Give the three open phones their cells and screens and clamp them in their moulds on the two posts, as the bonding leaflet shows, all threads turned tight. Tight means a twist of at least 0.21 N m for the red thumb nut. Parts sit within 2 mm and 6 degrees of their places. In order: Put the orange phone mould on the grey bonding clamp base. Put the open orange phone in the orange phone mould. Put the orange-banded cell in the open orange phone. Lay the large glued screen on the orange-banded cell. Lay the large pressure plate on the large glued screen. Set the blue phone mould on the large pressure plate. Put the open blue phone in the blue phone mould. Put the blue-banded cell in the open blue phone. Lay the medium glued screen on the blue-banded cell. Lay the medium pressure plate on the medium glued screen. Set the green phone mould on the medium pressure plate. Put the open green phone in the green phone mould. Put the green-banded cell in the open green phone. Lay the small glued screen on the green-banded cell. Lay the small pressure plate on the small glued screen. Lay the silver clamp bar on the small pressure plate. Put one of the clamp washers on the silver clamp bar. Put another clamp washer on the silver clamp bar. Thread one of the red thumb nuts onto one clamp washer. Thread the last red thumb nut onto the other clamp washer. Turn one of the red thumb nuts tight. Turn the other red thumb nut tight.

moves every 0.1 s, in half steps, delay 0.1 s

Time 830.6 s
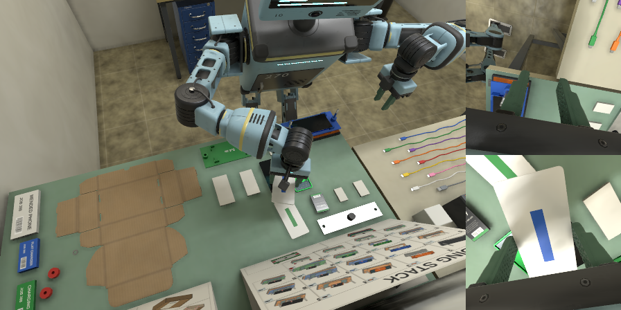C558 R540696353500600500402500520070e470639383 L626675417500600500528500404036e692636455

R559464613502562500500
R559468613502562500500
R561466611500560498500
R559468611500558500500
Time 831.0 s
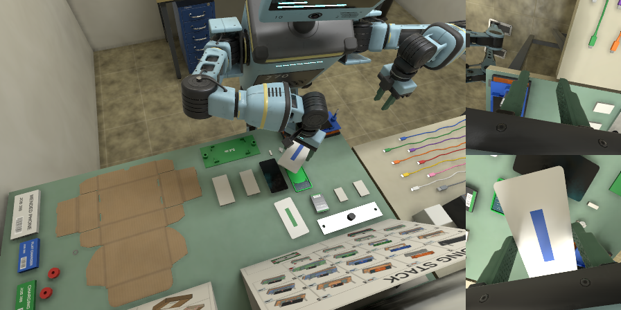C558 R553689378500600501421500562070e476631384 L626675417500600500528500404036e692637455

R557470612502554500500e566452511
R559476611502548500500e572446518
R556494608502542500500
R550516599502536500500
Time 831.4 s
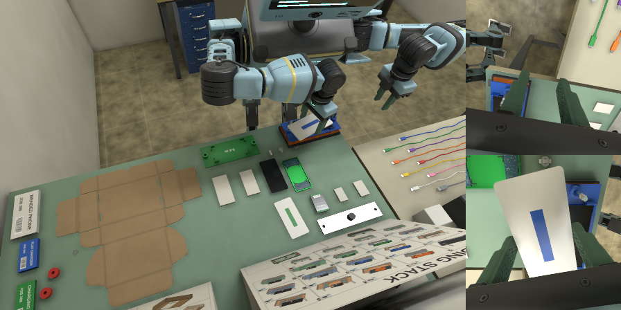C558 R565682402500600500452500588070e491620386 L626675417500600500528500404036e692636455

R533548562500522498500
R514574523500510498500
R501574504502504500500
R500558498
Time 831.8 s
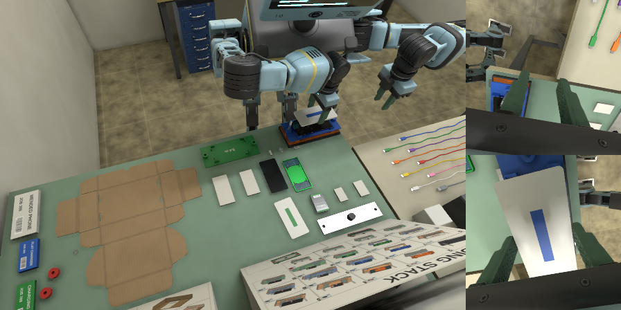C558 R573692417500600500469500595070e504621387 L626675417500600500528500404036e692636455

R500532498
hold
hold
hold
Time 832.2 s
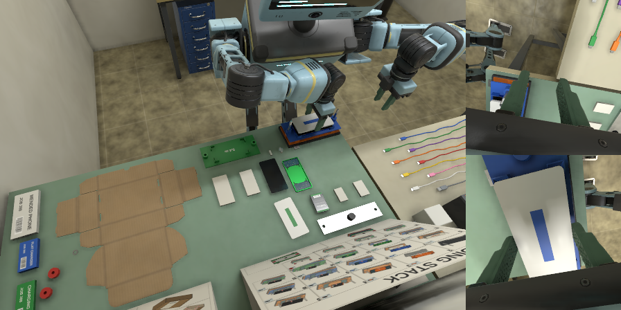C558 R573700416500600501469499595070e505625386 L626675417500600500528500404036e692636455

hold
R502506500
R502514500e504498501
R500518500e504504499
R500514502e504504499
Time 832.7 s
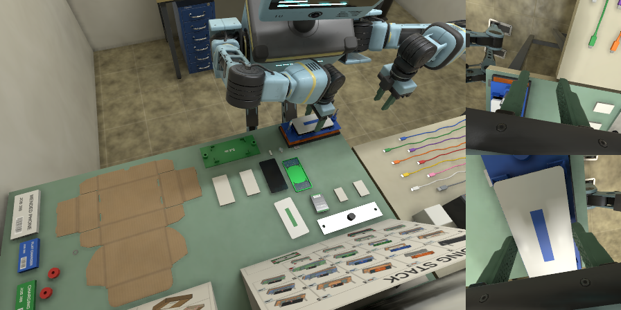C558 R573701416500600501470499595070e506625386 L626675417500600500528500404036e692636455

R500510502
hold
R500500500
hold
R500500500500500500510
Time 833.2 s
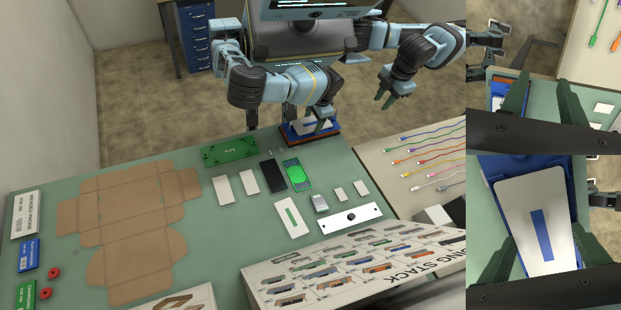C558 R573703416500600501469499595070e506626386 L626675417500600500528500404036e692636455

R500500500500500500509
hold
hold
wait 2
R500474500
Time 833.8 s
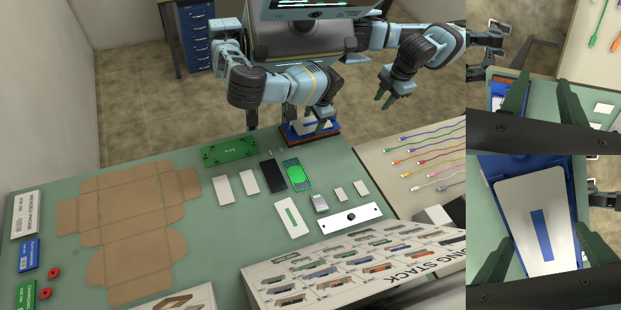C558 R573703416500600501469499595079e506626386 L626675417500600500528500404036e692636455

R493450497500500500503
R462448488
R425460479500500500503
R398478468
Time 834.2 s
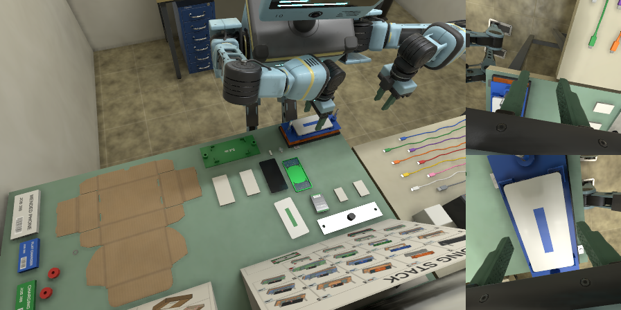C558 R570695415500600501469499595082e501622386 L626675417500600500528500404036e692636455

R385496465500500500504e371502503
R381508464e365510513
R381510464500500502504e361520522
R381510464e362528534
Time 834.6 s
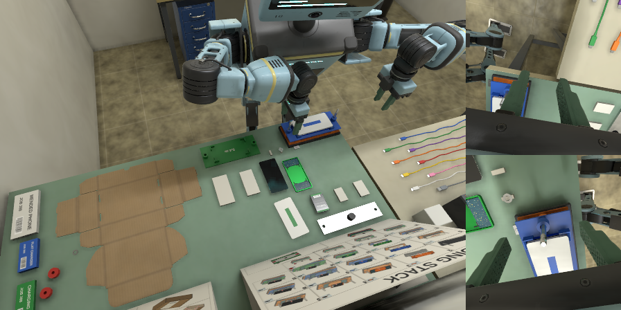C558 R546693408501600501469500595089e473622387 L626675417500600500528500404036e692636455

R381512464500500500503e366532550
R381512464
R381512464499500502504
R381518466
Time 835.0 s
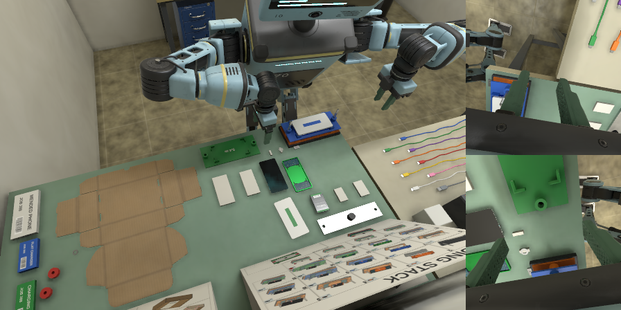C558 R520696401502600501469500595096e443630398 L626675417500600500528500404036e692636455

R390522468
R420528474
R451530483e469522536
R480520492
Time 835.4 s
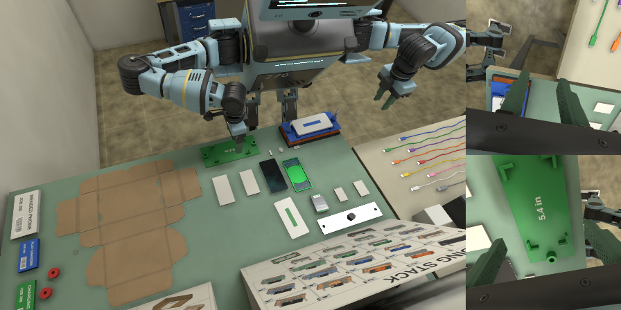C558 R497701394501600501469500595100e423641414 L626675417500600500528500404036e692636455

R495506497
hold
hold
R500516500
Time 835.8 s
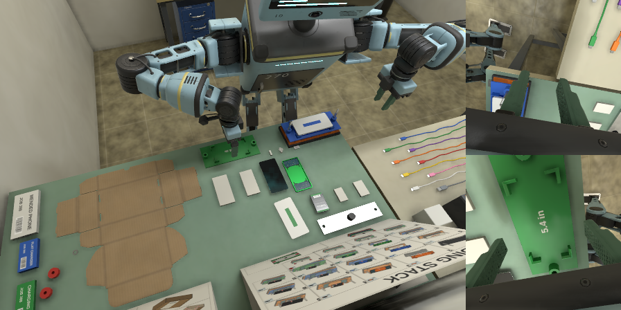C558 R494703394500600500469500595100e421642416 L626675417500600500528500404036e692636455

R500532498502500500500
R500542498
R501544498
R502538500
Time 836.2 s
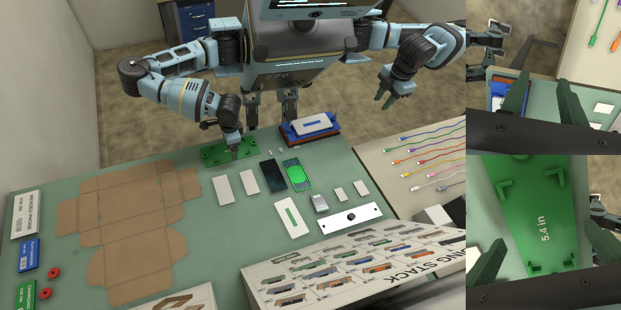C558 R494710393500600501469499595100e422644416 L626675417500600500528500404036e692636455

R500526500
R498514500
R500504500
hold
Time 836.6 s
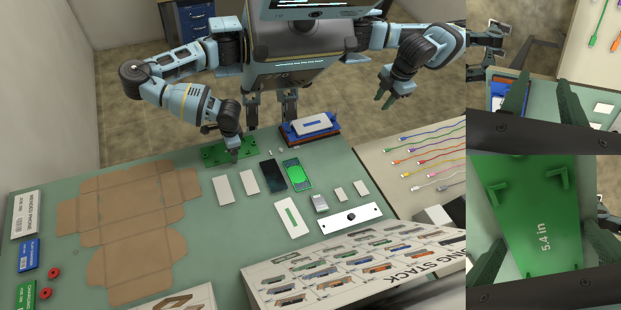C558 R494715393501600501470499595100e422646415 L626675417500600500528500404036e692636455

hold
R500500500500500500484
hold
hold
hold
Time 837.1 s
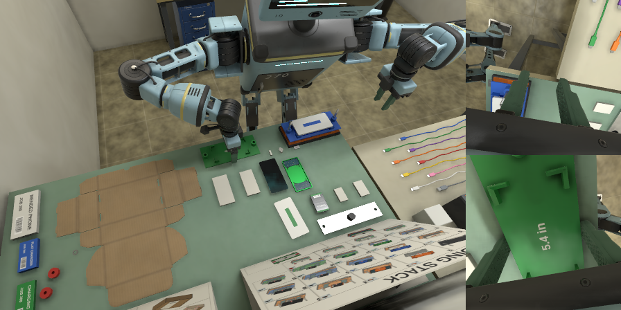C558 R494715393501600501470499595092e422646415 L626675417500600500528500404036e692636455

R500488500
R500466500
R507436503500500500490e501472504
R517410504e511458495
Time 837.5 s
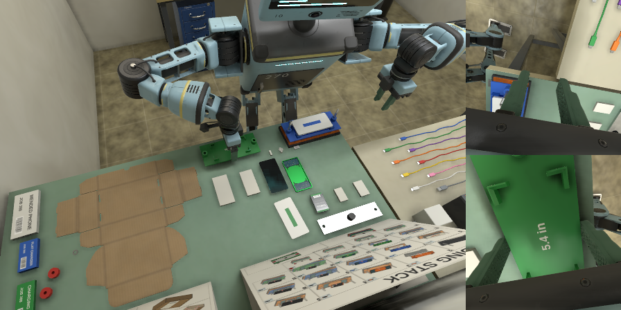C558 R494710393501600501470499595091e422645415 L626675417500600500528500404036e692636455

R537400510e526448480
R562408518e549434462
R586428525
R604452531
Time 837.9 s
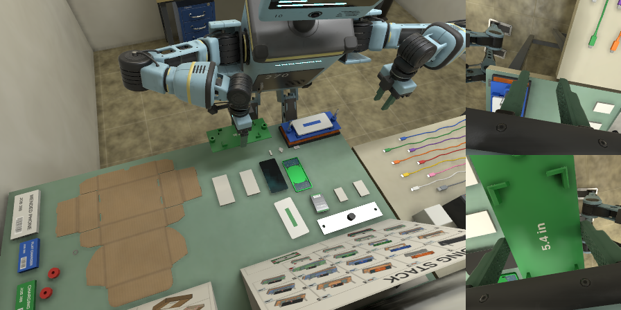C558 R505690396500600501469499595091e427634411 L626675417500600500528500404036e692636455

R613472533500500500500
R615486535e617450440
R617494534e624454450
R617498534e633462461
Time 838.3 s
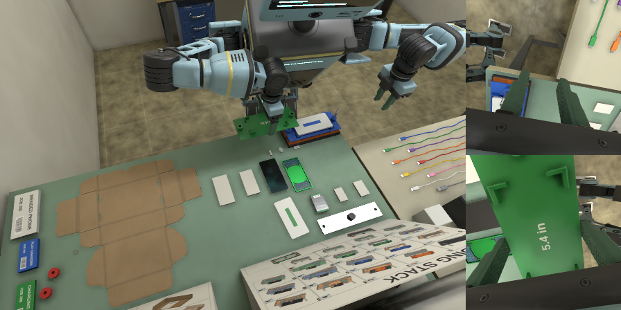C558 R529684403499600501469499595091e450621397 L626675417500600500528500404036e692636455

R617498534e629472470
R619498534e631478482
R617502534e629488490
R614506533e625494499
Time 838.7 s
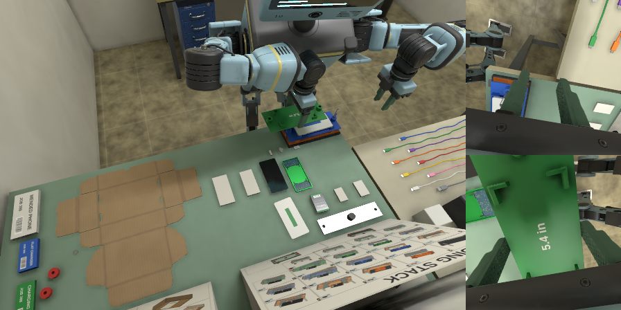C558 R555684411499600501469499595091e479614390 L626675417500600500528500404036e692636455

R595514527e601502503
R563524516e568510502
R532524505
hold
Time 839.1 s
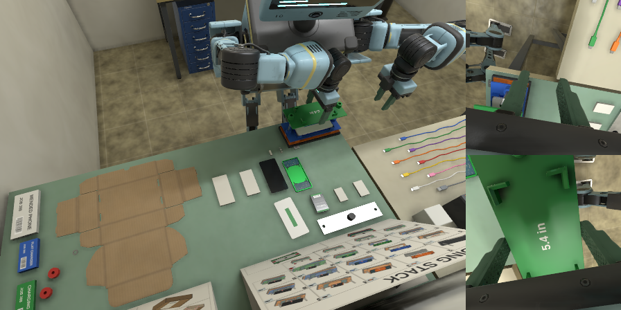C558 R572687416499600501469499595091e502614390 L626675417500600500528500404036e692636455

R502502500
hold
hold
R500506500
R500514500
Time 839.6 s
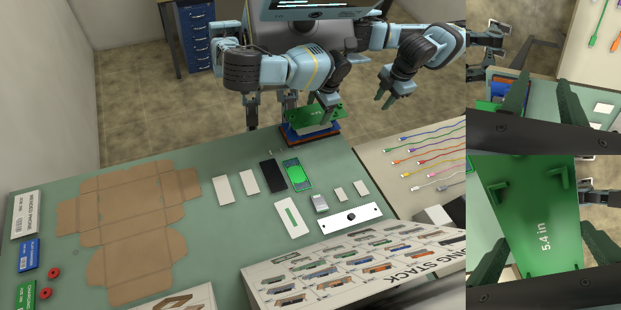C558 R573688416500600501469499595091e503615390 L626675417500600500528500404036e692636455

R500518500
R500522500
R500528500
R500530500
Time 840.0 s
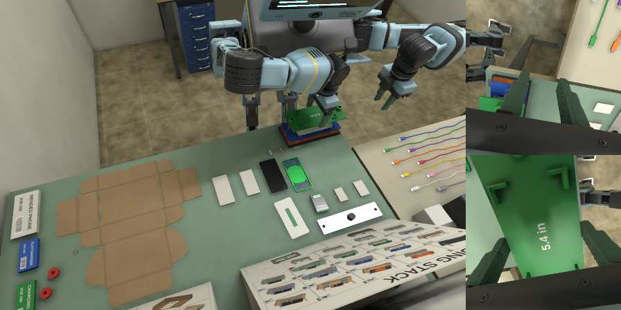C558 R573692416500600501469499595091e504617389 L626675417500600500528500404036e692636455

R500518500
hold
hold
R500514500
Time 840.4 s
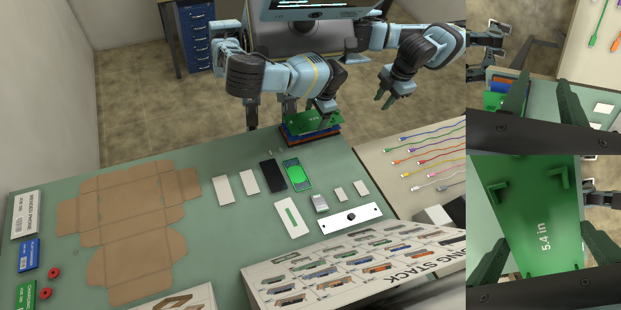C558 R573696416500600501470499595091e505619389 L626675417500600500528500404036e692636455

R500530500
R500528500
R500516500
R500508500
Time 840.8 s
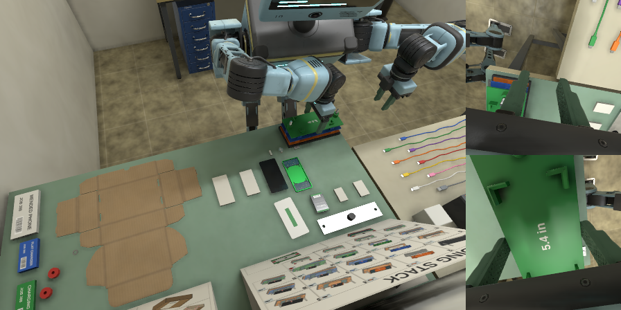C558 R573701416500600501470499595091e507621388 L626675417500600500528500404036e692636455

hold
R498500500
hold
R500500500500500500510
R500500500500500500509
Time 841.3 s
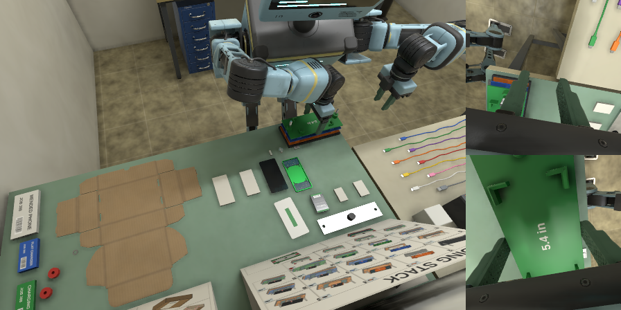C558 R573702417500600501470499595091e507622388 L626675417500600500528500404036e692636455

hold
hold
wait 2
R500474500
R499446494500496500495e484470510
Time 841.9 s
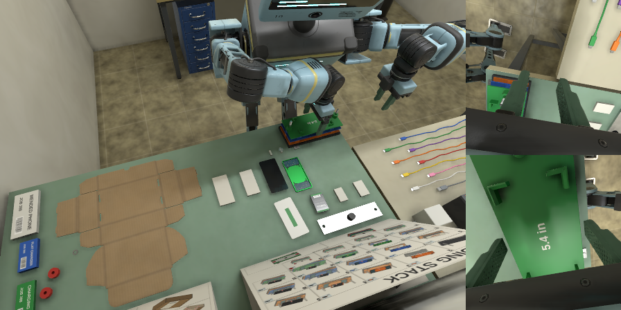C558 R573702417500600501470499595100e507622388 L626675417500600500528500404036e692636455

R489434472500476500500
R479438445500452500496
R473460428500438500500
R472486422500432500496
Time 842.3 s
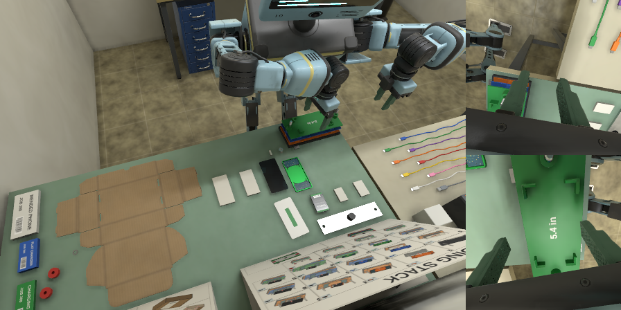C558 R571689410500600501452499588091e499618388 L626675417500600500528500404036e692636455

R472500422500430502500
R472504426498430500496
R473508428498430500500e463528490
R473510430500430500496e470526493
